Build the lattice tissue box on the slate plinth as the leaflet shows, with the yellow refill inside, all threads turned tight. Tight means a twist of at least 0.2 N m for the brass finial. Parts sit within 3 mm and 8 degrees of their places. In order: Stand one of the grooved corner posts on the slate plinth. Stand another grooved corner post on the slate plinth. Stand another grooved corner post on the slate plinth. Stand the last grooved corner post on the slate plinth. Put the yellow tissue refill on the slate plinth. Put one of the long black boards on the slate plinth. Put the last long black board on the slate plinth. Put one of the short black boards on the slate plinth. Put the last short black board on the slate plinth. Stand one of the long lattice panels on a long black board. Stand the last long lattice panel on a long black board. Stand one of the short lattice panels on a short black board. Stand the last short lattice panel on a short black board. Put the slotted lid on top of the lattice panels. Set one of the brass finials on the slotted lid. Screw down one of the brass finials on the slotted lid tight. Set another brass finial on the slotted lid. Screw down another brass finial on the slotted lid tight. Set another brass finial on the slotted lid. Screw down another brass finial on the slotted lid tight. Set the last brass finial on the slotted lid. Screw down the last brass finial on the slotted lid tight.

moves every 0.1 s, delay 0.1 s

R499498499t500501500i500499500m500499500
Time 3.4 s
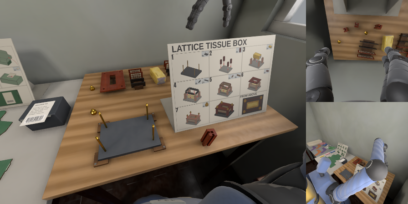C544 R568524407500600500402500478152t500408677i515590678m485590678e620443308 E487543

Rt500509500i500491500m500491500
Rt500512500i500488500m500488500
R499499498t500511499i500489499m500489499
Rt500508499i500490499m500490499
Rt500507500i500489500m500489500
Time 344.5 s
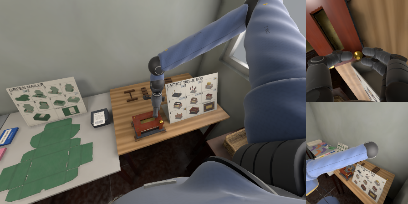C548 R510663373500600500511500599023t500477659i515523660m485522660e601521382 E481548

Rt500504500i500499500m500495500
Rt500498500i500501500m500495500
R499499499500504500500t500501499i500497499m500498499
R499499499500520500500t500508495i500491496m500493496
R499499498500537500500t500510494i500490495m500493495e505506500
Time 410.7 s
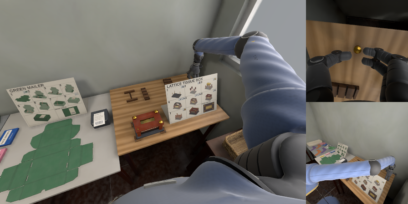C548 R600680485499600500536500407027t500475658i515524660m485524660e612554381 E481548

R500498498
hold
hold
hold
R499498498500499500500
hold
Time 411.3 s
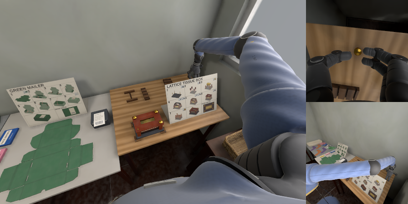C548 R600680485500600500536500407027t500475658i515524660m485524660e612554381 E481548

hold
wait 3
R499497497
hold
hold
hold
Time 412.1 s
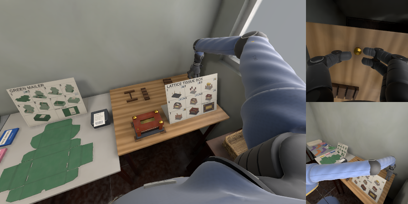C548 R600680485500600500537500407027t500475658i515524660m485524660e613554381 E481548

R499504498
R498510497
R497513497
R498512498
R499511498
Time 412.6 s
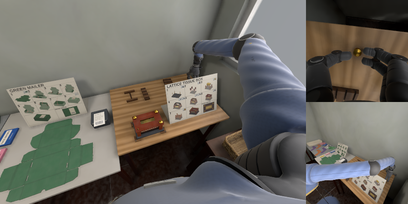C548 R600684485500600500537500407027t500475658i515524660m485524660e611556381 E481548

R500508498
R499503498
hold
Ri500500501
Rm500501501
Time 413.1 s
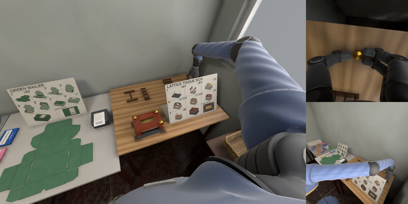C548 R600688485500600500537500407026t500475658i515524659m485524660e610559382 E481548

Rt500503501i500497501m500497501
Rt500504501i500496501m500496501
R499500498
Rt500503500i500495500m500495500
Rt500503500i500495500m500495500
Rt500503500i500499500m500495500
Rt500498500i500501500m500495500
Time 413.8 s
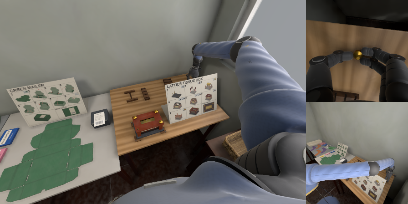C548 R600688485500600500537500407017t500479658i515519660m485518660e610559382 E481548

Rt500499500i500499500m500500499
Rt500502499i500497499m500499499
Rt500505498i500496499m500498499
Ri500496499
Rt500505498i500495499m500497499
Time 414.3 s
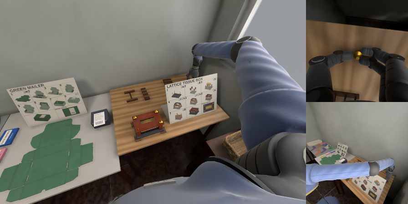C548 R600688485500600500537500407015t500479658i515518659m485516659e610559382 E481548

hold
Rm500497499
hold
R500499498
R500494498
R499488498
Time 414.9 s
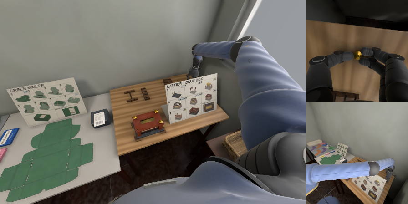C548 R600688485500600500537500407014t500480658i515518659m485516659e610559382 E481548

R494483494500499500500
R487481488500497500500
R477484478500494500500
R467487470500492500500
R460488465500490500500
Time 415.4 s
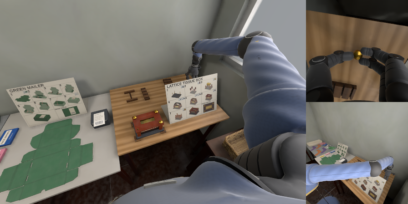C548 R594681480500600500541500409014t500480658i515518660m485516659e617552379 E481548

R456488462499488500500
R454488461499486500500e505490497
R454488462499484501500e503488498
R454488461499482501500
R454489461499481500500
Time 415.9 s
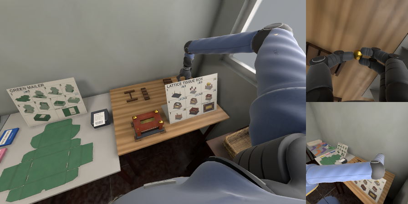C548 R571675460500600501562501422014t500480658i515518660m485516659e625544375 E481548

R453489463499479500500
R452489463499476500500
R453489463499473500500e485489507
R453489463498471501500
R453489464498468501500
